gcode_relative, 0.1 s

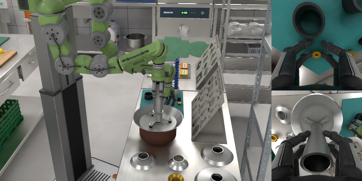R 518 45 269, 0 0 -100, -36 93 0, 30, tips 19 -23 146, 18 23 146, -18 23 146, -18 -23 146. L 452 308 24, 0 0 -100, 39 92 0, 20, tips 18 18 147, 18 -18 146, -18 -18 146, -18 18 146. Base. Camera 1198 -1354 1149, -44 76 -48, 87 49 -3

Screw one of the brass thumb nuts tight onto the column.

T1 G91 G1 X0.0 Y0.0 Z0.0 A0.0 B-0.3 C-0.3 S31.2
T1 M100 (middle) 0.0 0.9 -0.1
T2 G91 G1 X0.0 Y0.0 Z0.0 A0.0 B0.0 C0.0 S20.0
